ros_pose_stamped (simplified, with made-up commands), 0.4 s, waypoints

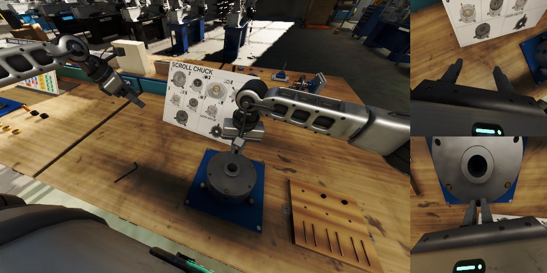R 423 15 115, 0 0 -100, -19 98 0, 12. L 468 415 208, 40 -30 -86, -61 -80 0, 70. Base. Head 19 47. Camera 115 26 492, 65 22 -73, 32 -95 0
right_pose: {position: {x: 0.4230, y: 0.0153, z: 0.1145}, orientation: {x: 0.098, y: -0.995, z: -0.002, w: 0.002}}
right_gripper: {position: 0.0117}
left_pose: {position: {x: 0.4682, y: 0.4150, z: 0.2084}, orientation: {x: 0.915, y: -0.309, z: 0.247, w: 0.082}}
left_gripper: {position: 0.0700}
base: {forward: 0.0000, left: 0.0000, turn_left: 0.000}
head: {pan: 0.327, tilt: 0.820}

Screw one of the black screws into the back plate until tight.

right_pose: {position: {x: 0.4233, y: 0.0152, z: 0.1085}, orientation: {x: 0.098, y: -0.995, z: -0.002, w: 0.002}}
right_gripper: {position: 0.0000}
base: {forward: -0.0001, left: 0.0000, turn_left: 0.000}
head: {pan: 0.326, tilt: 0.818}
